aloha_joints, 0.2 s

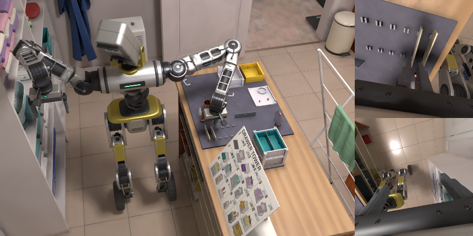R joints 2 136 25 94 -40 105 -159, 322 -336 457, 0 0 -100, 0 -100 0, 110. L joints 58 107 -79 138 87 -79 32, 186 382 86, -21 0 -98, 1 -100 0, 13. Torso joints 460. Base. Camera 1463 -46 1547, -67 13 -73, 19 98 -1
[1.005, 1.875, -1.387, 2.405, 1.525, -1.384, 0.550, 0.12, 0.028, 2.379, 0.428, 1.637, -0.693, 1.837, -2.777, 1.00, 0.460, 0.000, 0.000, 0.000]

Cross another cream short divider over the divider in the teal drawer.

[1.003, 1.874, -1.389, 2.403, 1.523, -1.381, 0.550, 0.12, 0.027, 2.380, 0.428, 1.636, -0.693, 1.837, -2.777, 1.00, 0.460, 0.000, 0.000, 0.000]
